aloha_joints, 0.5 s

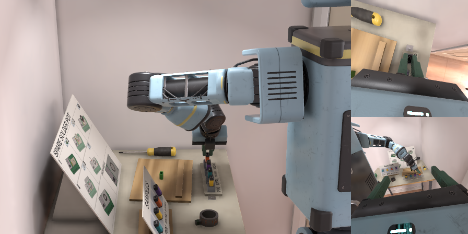R joints 7 14 13 143 -85 85 -38, 278 -126 351, 20 97 -10, 98 -19 7, 110. L joints 78 61 -107 114 35 -49 -111, 436 290 64, 49 -8 -87, -14 -99 1, 11. Torso joints 519. Base. Camera -1276 701 955, 90 -16 -40, -17 -99 1
[1.357, 1.056, -1.867, 1.986, 0.615, -0.856, -1.930, 0.10, 0.131, 0.237, 0.224, 2.493, -1.475, 1.485, -0.658, 1.00, 0.519, 0.000, 0.000, 0.000]

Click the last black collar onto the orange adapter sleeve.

[1.331, 1.046, -1.870, 1.963, 0.589, -0.839, -1.916, 0.00, 0.137, 0.237, 0.220, 2.492, -1.479, 1.484, -0.655, 1.00, 0.519, 0.000, 0.000, 0.000]
